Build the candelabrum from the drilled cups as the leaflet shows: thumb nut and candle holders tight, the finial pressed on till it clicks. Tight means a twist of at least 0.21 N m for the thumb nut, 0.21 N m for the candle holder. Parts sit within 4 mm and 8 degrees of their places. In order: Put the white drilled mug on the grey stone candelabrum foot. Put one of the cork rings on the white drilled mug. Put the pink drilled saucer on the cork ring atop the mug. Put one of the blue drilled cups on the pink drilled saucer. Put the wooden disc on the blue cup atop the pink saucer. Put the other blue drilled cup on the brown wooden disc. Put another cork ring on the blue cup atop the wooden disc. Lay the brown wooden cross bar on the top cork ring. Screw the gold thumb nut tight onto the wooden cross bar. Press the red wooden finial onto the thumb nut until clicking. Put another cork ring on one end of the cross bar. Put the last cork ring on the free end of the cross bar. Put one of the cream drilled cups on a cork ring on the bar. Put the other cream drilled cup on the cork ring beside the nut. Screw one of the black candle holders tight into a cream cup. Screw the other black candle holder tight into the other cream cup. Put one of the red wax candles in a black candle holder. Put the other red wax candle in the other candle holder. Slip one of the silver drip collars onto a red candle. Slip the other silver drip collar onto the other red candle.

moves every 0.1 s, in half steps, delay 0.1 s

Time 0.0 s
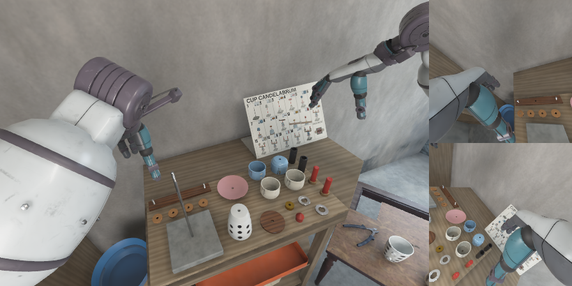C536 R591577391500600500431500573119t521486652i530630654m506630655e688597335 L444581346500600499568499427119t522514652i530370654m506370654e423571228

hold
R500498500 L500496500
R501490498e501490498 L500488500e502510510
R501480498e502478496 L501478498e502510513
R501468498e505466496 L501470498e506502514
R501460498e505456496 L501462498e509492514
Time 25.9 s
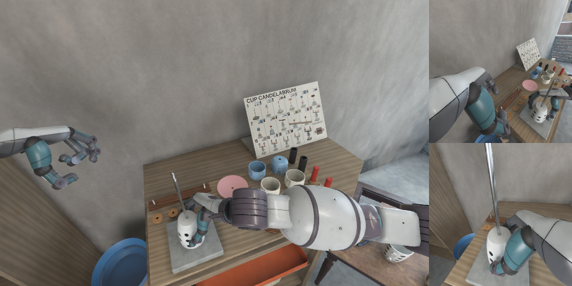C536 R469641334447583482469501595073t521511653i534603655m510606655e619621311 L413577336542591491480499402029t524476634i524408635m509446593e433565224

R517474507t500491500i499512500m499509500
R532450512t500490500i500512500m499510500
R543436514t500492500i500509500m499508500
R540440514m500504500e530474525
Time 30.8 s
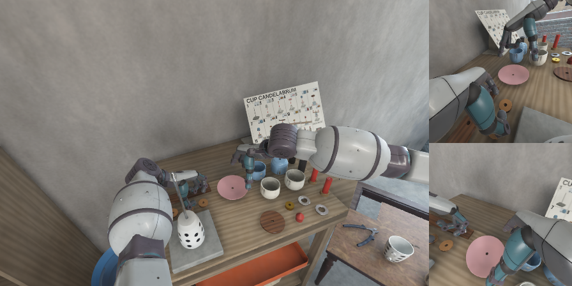C536 R514640388470595490469501595085t521486652i522630653m509555593e647598328 L471656369533592480451499413029t524476634i524408635m509446593e472589255

L508522498
L505516498
hold
L501508498
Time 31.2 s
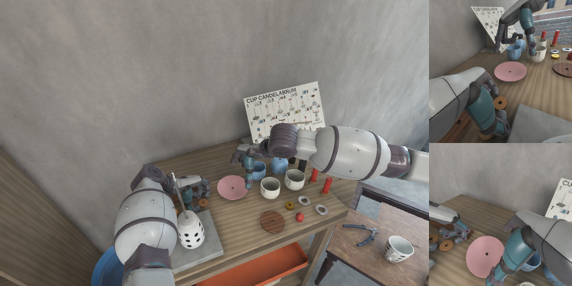C536 R514639388470595490469501595085t521486652i522630653m509555593e647598328 L473660368533592481451500413028t524476634i525408635m509446593e474592253

hold
hold
hold
Lt500498500i501503500
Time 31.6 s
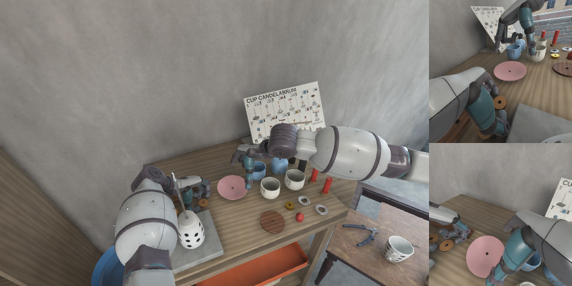C536 R514639388470595490469501595085t521486652i522630653m509555593e647598328 L473661368533592481451500413029t524476633i525408635m509446593e474592253

Lt500496500i501505500
Lt500495500
Lt499495500i500505500
Li500505500
Lt499497500i500505500
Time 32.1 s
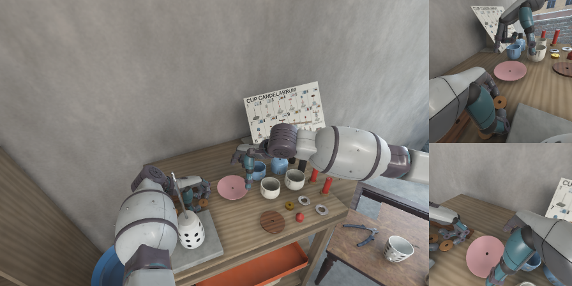C536 R514639388470595490469501595085t521486652i522630653m509555593e647598328 L473661368533592481451500413022t525472633i525413635m509446593e474592253

Li501505500
Lt500501500i500501500
Lt500499499i500502499m500500497
Lt500496499i500504498m500501496
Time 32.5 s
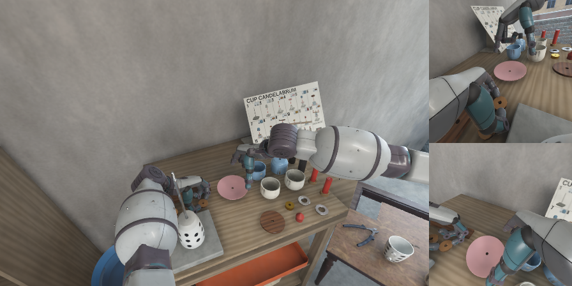C536 R514639388470595490469501595085t521486652i522630653m509555593e647598328 L473661368533592481451500413019t524471633i526417635m509446593e474592254

Li501504498
Lt500494499i501506498m500500496
L500498500m500500496
L500494500m500500496
